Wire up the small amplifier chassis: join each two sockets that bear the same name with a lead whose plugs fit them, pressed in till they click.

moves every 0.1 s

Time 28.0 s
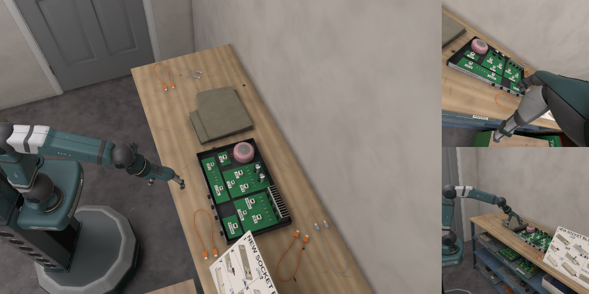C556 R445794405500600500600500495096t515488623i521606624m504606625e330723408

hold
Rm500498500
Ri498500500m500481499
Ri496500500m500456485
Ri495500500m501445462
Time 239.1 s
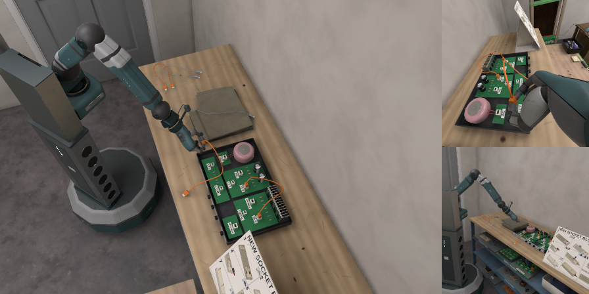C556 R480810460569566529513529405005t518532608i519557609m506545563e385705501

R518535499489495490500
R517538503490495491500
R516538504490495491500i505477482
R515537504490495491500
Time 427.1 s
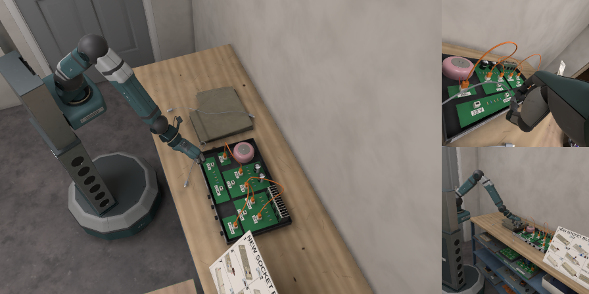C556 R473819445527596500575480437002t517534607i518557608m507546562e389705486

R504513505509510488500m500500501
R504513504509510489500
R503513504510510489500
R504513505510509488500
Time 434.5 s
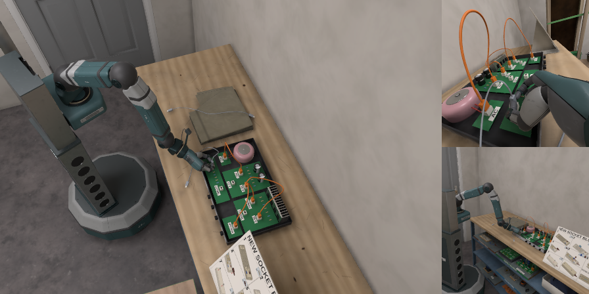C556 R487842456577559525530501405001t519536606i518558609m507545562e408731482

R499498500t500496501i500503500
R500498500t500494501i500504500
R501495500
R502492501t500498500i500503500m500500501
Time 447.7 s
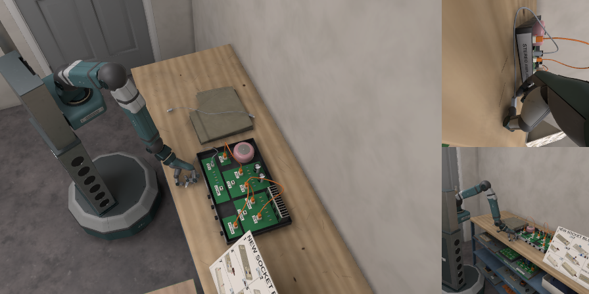C556 R460850432511573433599500517017t517525606i517569607m507543574e401726475

R501502499
Rt501503500i501495500
hold
Rt500498500i500496500
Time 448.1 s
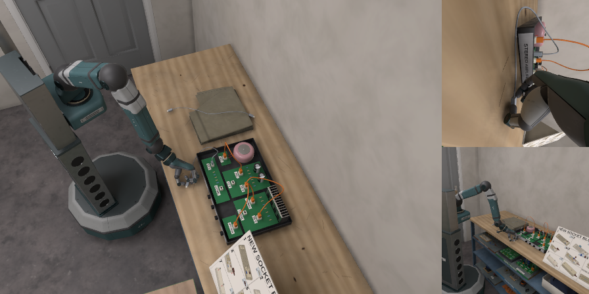C556 R460850432513571431598499518009t517529606i518563607m507543574e402726475

R499502500t500496500i500496500
Ri500496501
Ri500496501
Ri500495501
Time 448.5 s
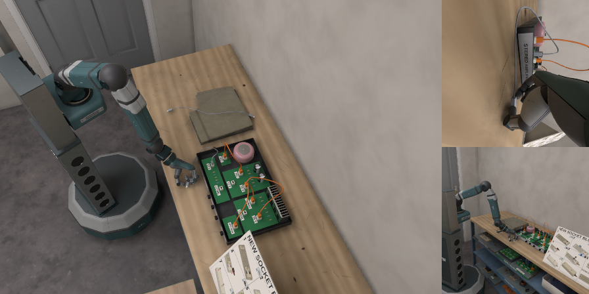C556 R460850432513571431598499518011t517526606i518560608m507543574e402726475

Ri501495500
Ri501495500
Ri501495500
R498502500i501495500
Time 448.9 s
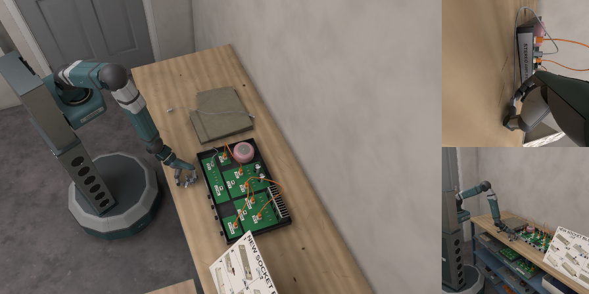C556 R460849432513571431598499518009t517525606i519556608m507543574e402726475

R498499500i500499500
R499495500t501509498i501493496m500500498
R500486500t502517494i503487490m500500497
R500479500t502517494i503487491m500500497
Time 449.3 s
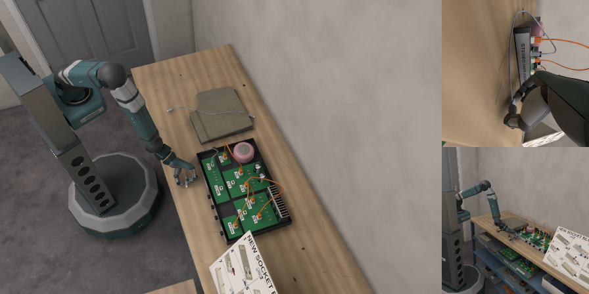C556 R460848432513571431598500518005t517528606i519552607m507543573e400724476

R500478500t501510495i502491494m500500497
R500480500t499507495i502493496m500500497
R500488500i502492495m500500497
Rt499504495m500500497
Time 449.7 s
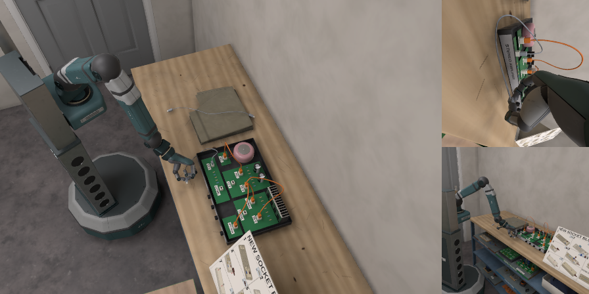C556 R460839432513571431598500518001t518533607i522554608m507543569e397717478

hold
R500500500i497490493m500500497
hold
R500500500t501504497m500500497
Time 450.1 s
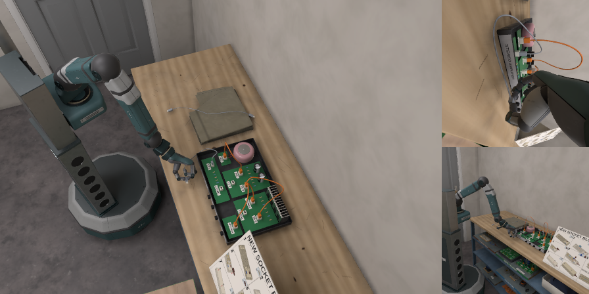C556 R460839432513571431598500518002t517532606i523554608m507544566e397717478

R501503497
R503506492
R505511486500501500500m500501499
R506515482500502500500
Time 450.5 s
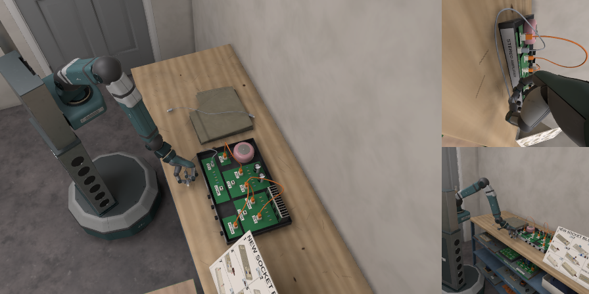C556 R461841428512571431599500517002t517533607i523554608m507544564e398720476

R506518482500502500500
R505518485500502500500
R503514492t502504496m500501499
R501509498
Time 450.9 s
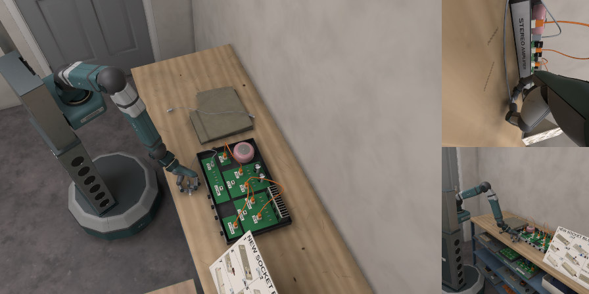C556 R463849422510571430599500514002t517533607i523554608m507545563e401728472

R500506501t502505495i498489493
Rt502507494i499487492
Rt503509493i500486490
Rt503511492i501484489
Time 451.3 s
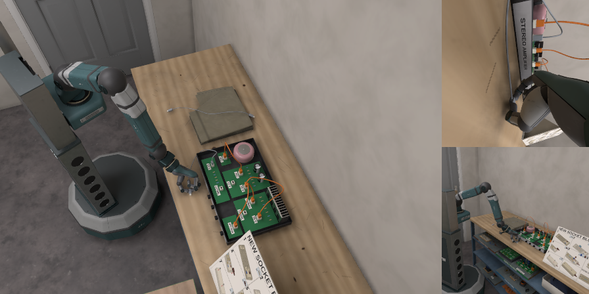C556 R464849422511571430599499515003t518533607i519555608m507545562e401728472

R499503499500500501500t503513491i504482487
Rt503512494i503485490
Rt501504498i501494497
Rt500499500i500501500
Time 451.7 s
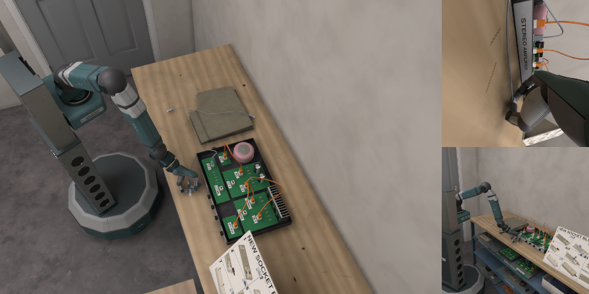C556 R463849422510571430599500515003t518533607i519555609m507545562e401728472

Rt500496500i500503500
Rt500494500i500505500
hold
Rt500497500i499505501
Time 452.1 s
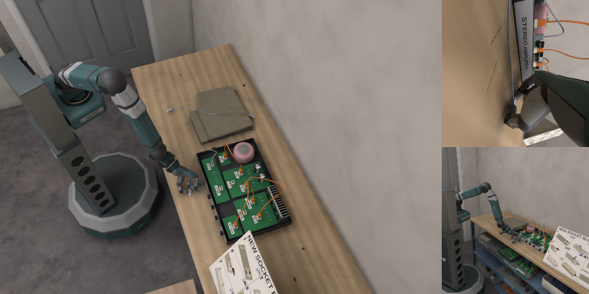C556 R463849422510571430599500515008t517529606i519557607m507545562e401729472

hold
Rt500499500i499504501
Ri499503502
Ri499503502
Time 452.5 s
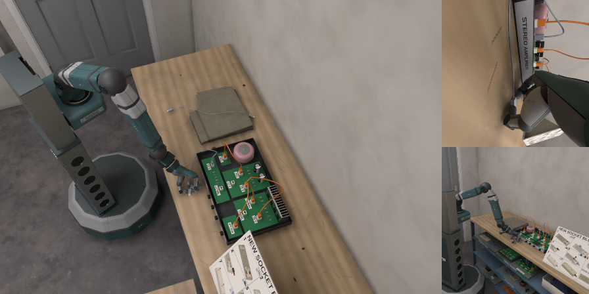C556 R463850422510571430599500515011t517527606i518560607m507545562e401729472

Rt500504500i499504501m499498512
Rt500502499i500501499
Rt501505498i501498498m500499507
Rt501505498i501495498m500500497
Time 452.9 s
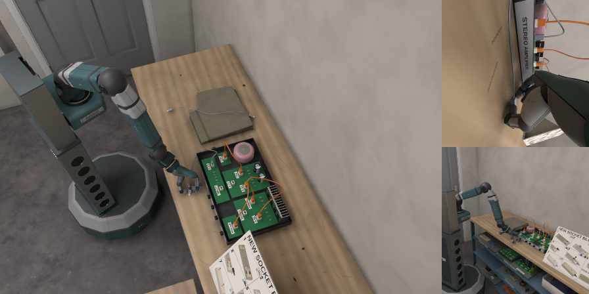C556 R463850422510571430599500515008t517529605i518562607m506543573e401729472

Rt501506498i502491497m500500497
R498500500500502496500t501510497i502488496m500500497
R497500500501504493500t501509496m500500497
R498500500501503495500t501508497i501492497
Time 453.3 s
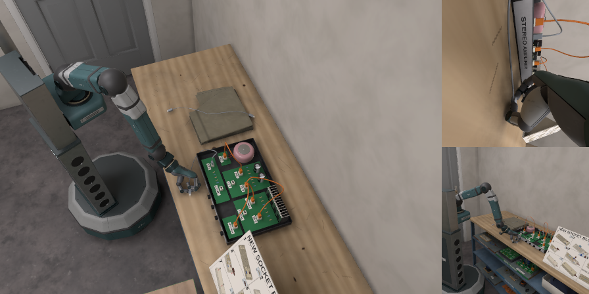C556 R463850422512571431599495512002t517533605i520557606m506543568e401729471

R499501500t501509495i501491495m500500497
Rt502510494i502489493m500500497
Rt502510494
Rm500501498
